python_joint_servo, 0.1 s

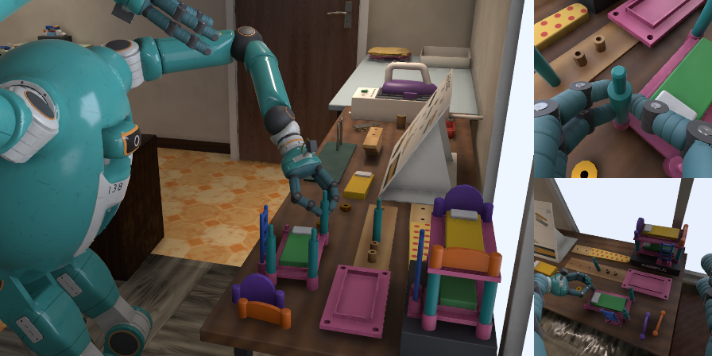R joints 64 113 19 130 -76 73 -36, 401 -236 484, 83 24 -50, 24 -97 -8, 126, tips 0 -75 146, 12 74 147, -12 74 147. L joints 110 57 -101 106 -134 20 -39, 583 1 81, 46 -61 -64, -82 -57 -4, 8, tips 0 12 143, 12 -14 146, -12 -13 145. Torso joints 411. Base. Camera 611 -1115 599, -12 92 -37, 99 13 -1
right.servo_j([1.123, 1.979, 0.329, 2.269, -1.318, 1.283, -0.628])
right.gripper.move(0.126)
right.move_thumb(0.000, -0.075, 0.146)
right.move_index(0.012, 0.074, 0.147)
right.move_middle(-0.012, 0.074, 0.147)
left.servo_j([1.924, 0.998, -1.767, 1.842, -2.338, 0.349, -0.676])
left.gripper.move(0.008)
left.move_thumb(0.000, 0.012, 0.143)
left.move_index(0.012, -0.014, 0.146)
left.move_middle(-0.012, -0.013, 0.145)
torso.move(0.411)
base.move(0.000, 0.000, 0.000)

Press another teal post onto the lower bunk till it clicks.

right.servo_j([1.121, 1.988, 0.329, 2.263, -1.314, 1.275, -0.633])
left.servo_j([1.917, 0.993, -1.772, 1.836, -2.336, 0.349, -0.682])
left.gripper.move(0.000)
left.move_thumb(0.000, 0.010, 0.143)
left.move_index(0.012, -0.012, 0.146)
left.move_middle(-0.012, -0.011, 0.145)
torso.move(0.410)
